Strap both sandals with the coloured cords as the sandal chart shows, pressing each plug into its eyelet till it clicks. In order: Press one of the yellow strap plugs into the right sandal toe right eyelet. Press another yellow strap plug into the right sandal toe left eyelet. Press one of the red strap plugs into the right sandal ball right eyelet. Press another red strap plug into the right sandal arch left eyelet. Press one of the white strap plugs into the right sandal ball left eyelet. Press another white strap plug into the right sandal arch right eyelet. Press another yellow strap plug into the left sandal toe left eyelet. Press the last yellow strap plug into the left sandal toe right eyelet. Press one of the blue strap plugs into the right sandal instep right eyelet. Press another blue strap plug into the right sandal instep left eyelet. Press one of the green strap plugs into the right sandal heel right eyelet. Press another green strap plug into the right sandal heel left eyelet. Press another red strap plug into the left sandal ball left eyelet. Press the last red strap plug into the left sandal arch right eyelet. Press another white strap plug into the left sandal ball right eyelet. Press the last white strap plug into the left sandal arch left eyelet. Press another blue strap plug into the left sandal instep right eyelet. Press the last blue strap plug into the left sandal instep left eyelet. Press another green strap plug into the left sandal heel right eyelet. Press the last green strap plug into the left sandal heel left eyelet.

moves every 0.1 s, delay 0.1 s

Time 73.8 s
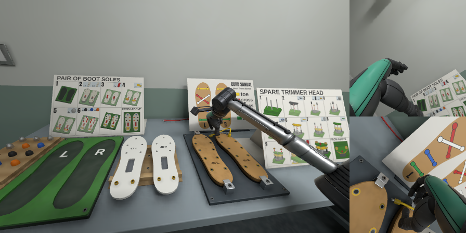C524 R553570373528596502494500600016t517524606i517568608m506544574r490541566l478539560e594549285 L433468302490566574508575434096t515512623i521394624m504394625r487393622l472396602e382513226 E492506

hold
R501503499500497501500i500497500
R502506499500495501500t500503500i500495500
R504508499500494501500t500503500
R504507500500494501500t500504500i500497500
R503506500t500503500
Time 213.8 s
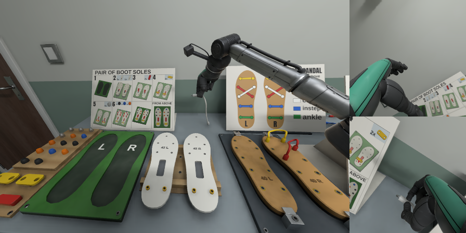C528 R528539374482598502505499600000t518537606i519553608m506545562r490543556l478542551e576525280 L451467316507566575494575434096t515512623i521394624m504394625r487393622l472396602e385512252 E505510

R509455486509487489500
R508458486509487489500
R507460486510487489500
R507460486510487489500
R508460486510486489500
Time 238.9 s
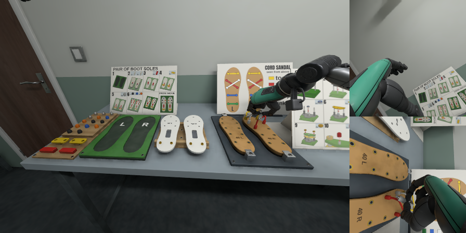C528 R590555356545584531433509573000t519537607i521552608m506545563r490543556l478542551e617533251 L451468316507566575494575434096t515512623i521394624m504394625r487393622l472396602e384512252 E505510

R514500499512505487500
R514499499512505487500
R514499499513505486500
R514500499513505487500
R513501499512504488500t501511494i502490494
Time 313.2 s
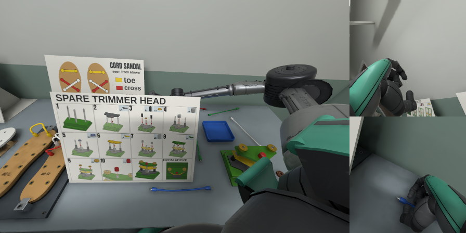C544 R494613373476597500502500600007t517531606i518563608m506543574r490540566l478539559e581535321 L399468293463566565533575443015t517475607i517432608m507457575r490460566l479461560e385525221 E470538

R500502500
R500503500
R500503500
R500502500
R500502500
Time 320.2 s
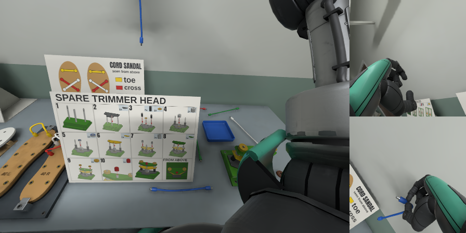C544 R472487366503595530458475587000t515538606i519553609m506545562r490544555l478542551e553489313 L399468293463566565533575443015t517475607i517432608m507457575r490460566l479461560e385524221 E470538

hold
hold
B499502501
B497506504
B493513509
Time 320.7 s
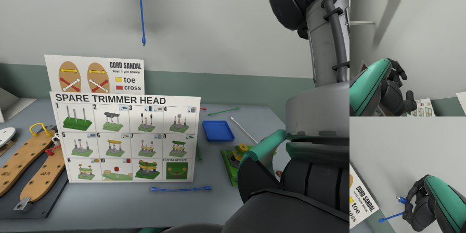C544 R472488366503596529458475587000t515538606i519553609m506545562r490544555l478542551e553489313 L399468293463566565533575443015t517475607i517432608m507457575r490460566l479461560e384524221 E470538

B489520514
B485526519
B482531523
B480536526
B478541528
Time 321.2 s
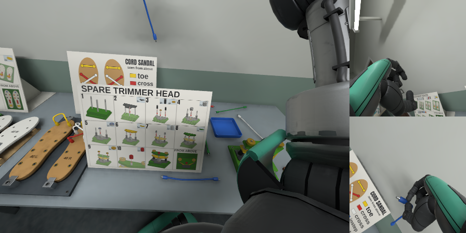C544 R472488366503596529458475587000t515538606i519553609m506545562r490544555l478542551e551489311 L399468293463566565533575443015t517475607i517432608m507457575r490460566l479461560e383524218 E470538

B476543530
B474545532
B474545533
R501499498 B475545532
B476543530
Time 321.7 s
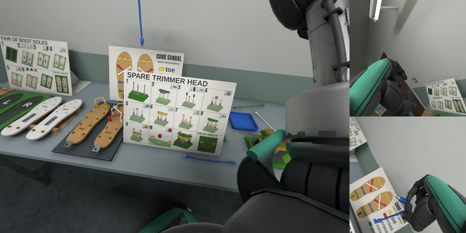C544 R472488366504596529458475587000t515538606i519553609m506545562r490544555l478542551e554489313 L399468293463566565533575443015t517475607i517432608m507457575r490460566l479461560e385524221 E470538

B477540528
B480536526
B483531523
B486525518
B489519513
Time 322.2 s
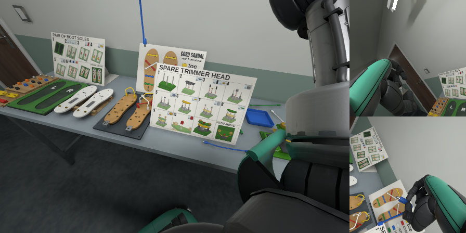C544 R472487366504595530458474587000t515538606i519553609m506545562r490544555l478542551e554489314 L399468293463566566533575443015t517475607i517432608m507457575r490460566l479461560e385525222 E470538

Rt503509495 B493513509
hold
hold
hold
hold
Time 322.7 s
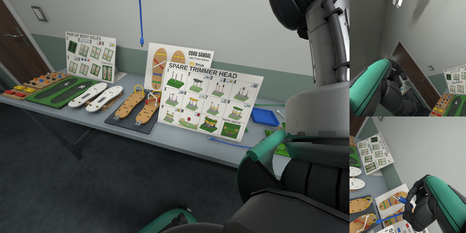C544 R472488366504595530458475587000t515538606i519553608m506545562r490544555l478542551e554489313 L399468293463566565533575443015t517475607i517432608m507457575r490460566l479461560e385525221 E470538

hold
hold
hold
hold
hold
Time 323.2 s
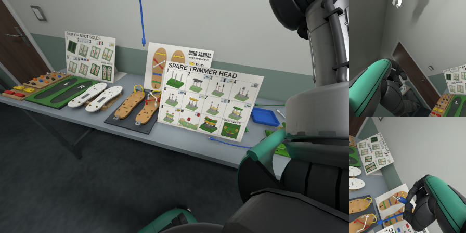C544 R472487366503595530458475587000t515538606i519553608m506545562r490544555l478542551e554489313 L399468293463566565533575443015t517475607i517432608m507457575r490460566l479461560e385524222 E470538

hold
hold
hold
hold
R493512501501499497500
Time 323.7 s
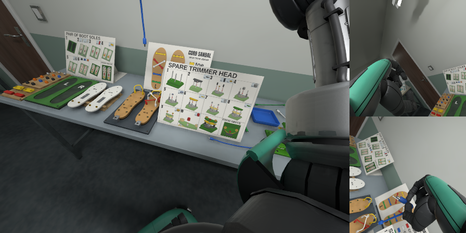C544 R472488366503595530458475587000t515538606i519553608m506545562r490544555l478542551e554489313 L399468293463566565533575443015t517475607i517432608m507457575r490460566l479461560e385524221 E470538

R486526502503498493500
R478540502505497490500
R473546502506497488500
R471551503506497487500e477507504
R471551503506497487500
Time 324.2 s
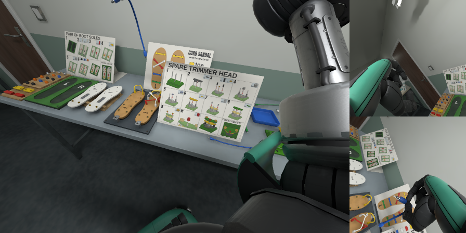C544 R464502368515592535452475584000t515538606i519553608m506545562r490544555l478542551e549492316 L399468293463566565533575443015t517475607i517432608m507457575r490460566l479461560e385524221 E470538

R472551502506496487500t503510495i502490494
R472552502506496487500i502491494
R472552503506497487500e466514500
R472552503506497487500e464515498
R472551503507496487500t503511494i502489493e463519497
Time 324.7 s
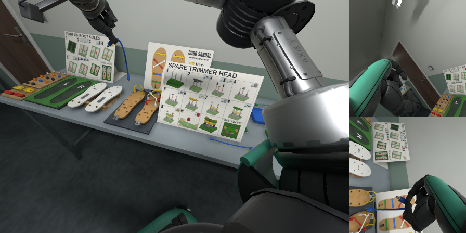C544 R450528370534582546442480579000t515538606i519553608m506545562r490544555l478542551e533498317 L399468293463566565533575443015t517475607i517432608m507457575r490460566l479461560e385524221 E470538

R472551503507496487500t504513493i503488492e461523495
R473553503506496487500t504515491i503486490e461527493
R476552502506496487500t504517490i503485489e463528491
R490553500505497490500t505518489i504483488e476526496
R506552498504498493500t505519488i504483487e495524505
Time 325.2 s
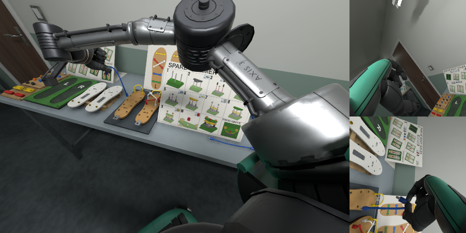C544 R437555372549567556433487573000t516538606i519552608m506545562r490544555l478542551e513511314 L399468293463566565533575443015t517475607i517432608m507457575r490460566l479461560e385524221 E470538

R525547498502499496500e517520516
R539540500t504515491i503486490e531513521
R548533502500500500500t503512494i502489493e542514524
R551528504t504514492i503487491
R551527505t504516491i503485490
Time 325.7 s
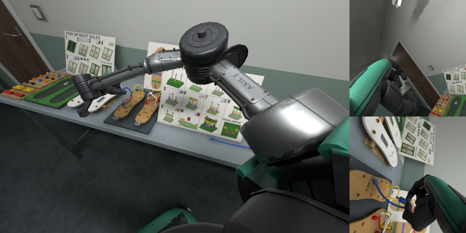C544 R450578371552561560430489571000t516538606i519552608m506545562r490544555l478542551e522520321 L399468293463566565533575443015t517475607i517432608m507457575r490460566l479461560e385524221 E470538

R550527505t504518489i503484488
R546526504t504516491i503485490
R542524504t503512494i502489493e532505506
R534520503t503509495i502491494e524503503
R525515502e518503502
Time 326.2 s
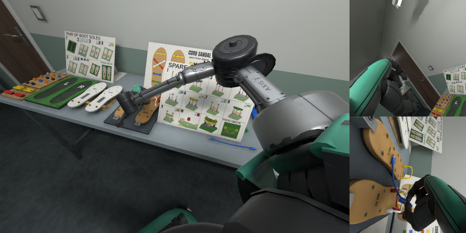C544 R476592374551562560430489571000t516538607i519552609m506545562r490544555l478542551e545524327 L399468293463566565533575443015t517475607i517432608m507457575r490460566l479461560e385524221 E470538

R513507501e509502501
R505504500t503510495e502500500
Re501499500
hold
hold
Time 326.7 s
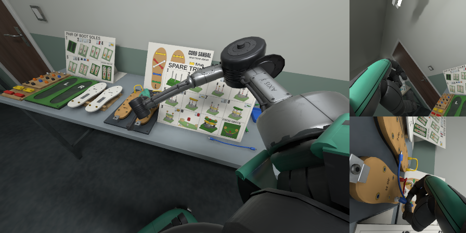C544 R481595375552561560431489571000t515537607i519552609m506545562r490544555l478542551e548525327 L399468293463566565533575443015t517475607i517432608m507457575r490460566l479461560e385524221 E470538

hold
hold
hold
hold
hold
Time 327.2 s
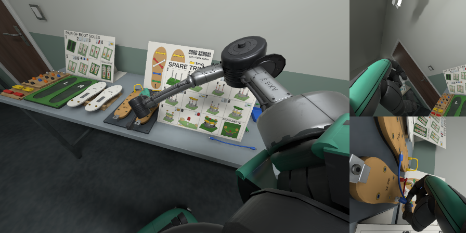C545 R481595374552561560431489571000t515537607i519552609m506545562r490544555l478542551e548524327 L399467293463566565533575443015t517475607i517432608m507457575r490460566l479461560e385524222 E470538

hold
hold
hold
hold
R499501499502499496500
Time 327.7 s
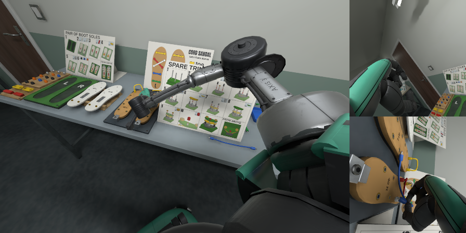C545 R481595374552561560431489571000t515537607i519552609m506545562r490544555l478542551e548524327 L399467293463566565533575443015t517475607i517432608m507457575r490460566l479461560e385524221 E470538

R499502498504498492500
R498504498506497488500
R497505497507496487500e486510499
R498505497506497488500e489511499
R499503498504498491500e491507499
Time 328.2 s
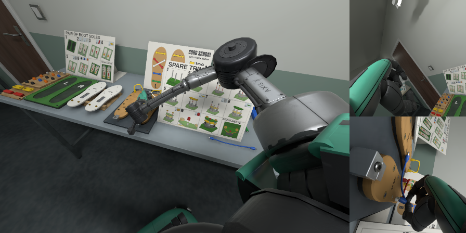C544 R480597374558547567426496567000t515537607i519552609m506545562r490544555l478542551e542528327 L399468293463566565533575443015t517475607i517432608m507457575r490460566l479461560e385524221 E470538

R500505499502498495500
R500504499501499498500e501509501
R500503499e504510501
R500502498e503509501
R499502497t503512494i502489493
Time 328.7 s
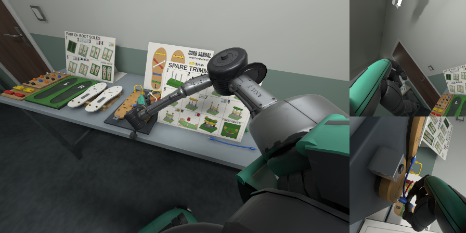C544 R480598373560541569425499566000t515537607i519552609m506545562r490544555l478542551e541531327 L399468293463566565533575443015t517475607i517432608m507457575r490460566l479461560e385524221 E470538

R499502497t504514492i503487491
R498502496t504516491i503486490
R497503495t504517489i503484488
R496503495t505519488i504483487
R496504495t505519487i504482486
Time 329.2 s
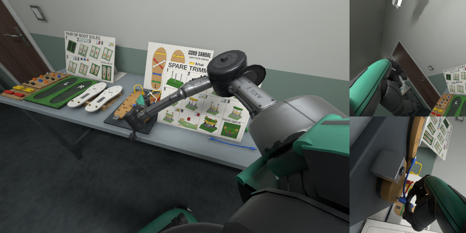C544 R479598372560541569425498566000t515538607i519553609m506545562r490544555l478542551e541532328 L399468293463566565533575443015t517475607i517432608m507457575r490460566l479461560e385524221 E470538

hold
hold
hold
hold
R499506498
